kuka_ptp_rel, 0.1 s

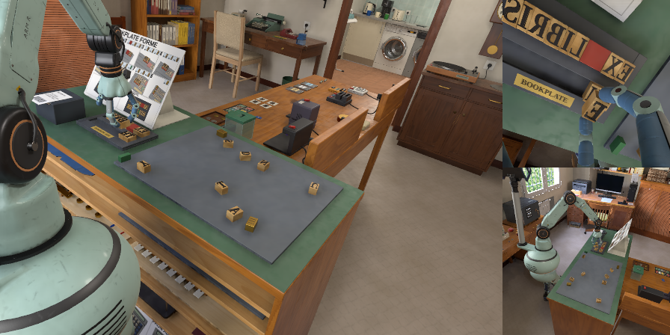R joints 55 30 101 3 39 126, 275 -447 936, -1 -13 -99, -100 4 0, 93, tips 0 -111 126, 23 13 147, -23 13 147. Torso joints 276. Base. Camera -586 164 1412, 43 -74 -51, -81 -57 14

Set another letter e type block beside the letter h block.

PTP_REL {A1 -0.39, A2 0.83, A3 -0.39, A4 -0.05, A5 -0.52, A6 0.06}
GRIP(78.3)
